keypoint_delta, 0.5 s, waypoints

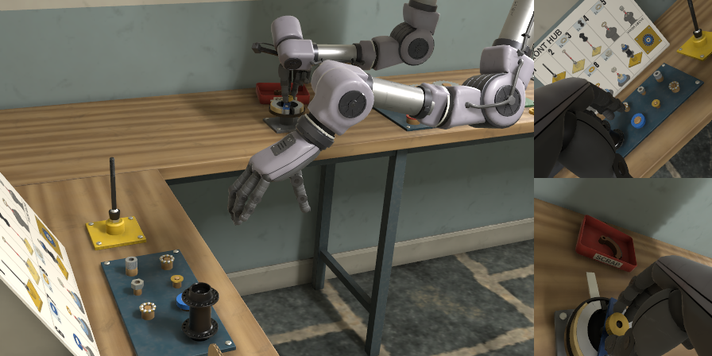R 88 656 1917, 0 100 1, 29 -1 96, 25, tips 15 26 125, 22 66 125, 5 65 125, -12 43 56, -28 40 51. L 32 564 1079, 0 100 0, 98 0 22, 96, tips 15 12 123, 26 -105 124, 5 -106 125, -16 -106 122, -40 -102 103. Base. Camera 1524, 2 43 90, 100 -5 0

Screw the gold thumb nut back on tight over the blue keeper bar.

R501500500542499495457499503t500496500i501506500m500507500r500497507l501498506 L500500500 B500500500
